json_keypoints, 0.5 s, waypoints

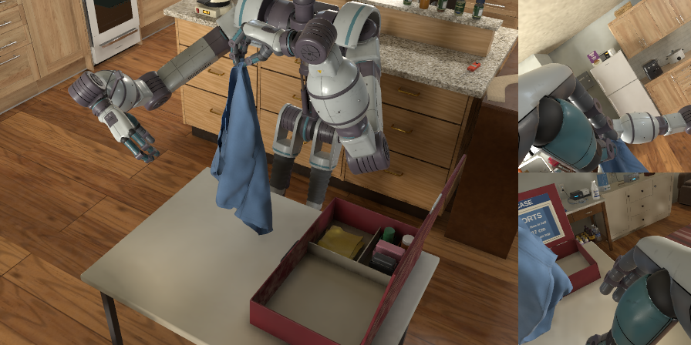R 703 -160 385, -47 46 -75, 70 71 0, 60, tips 21 18 153, 30 98 154, 6 99 154. L 585 94 693, -1 -59 -81, -2 81 -59, 0, tips 22 -46 153, 31 -63 155, 7 -60 154. Base. Camera 1746 852 1360, -68 -41 -60, -52 85 1
{"right": {"points": [759.3, -215.3, 475.6, 674.8, -188.2, 385.4, 731.0, -131.3, 385.4], "thumb": [20.8, 18.0, 153.1], "index": [29.8, 98.1, 154.5], "middle": [5.7, 98.6, 154.2]}, "left": {"points": [586.2, 164.7, 790.5, 584.8, 102.4, 687.5, 585.2, 86.2, 699.2], "thumb": [22.4, -46.4, 153.0], "index": [30.9, -63.1, 154.9], "middle": [6.8, -60.5, 153.7]}, "base": [0.0, 0.0, 0.000]}

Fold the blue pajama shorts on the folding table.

{"right": {"points": [766.9, -191.7, 478.9, 681.3, -171.9, 387.9, 732.9, -110.7, 387.8], "thumb": [21.0, 17.7, 153.1], "index": [29.7, 97.5, 154.5], "middle": [5.8, 98.7, 154.1]}, "left": {"points": [586.3, 157.8, 793.5, 572.1, 102.2, 687.7, 568.4, 85.8, 698.7], "thumb": [25.0, -74.6, 141.3], "index": [29.0, -43.5, 145.7], "middle": [6.6, -52.8, 149.4]}, "base": [-0.8, 0.6, 0.000]}
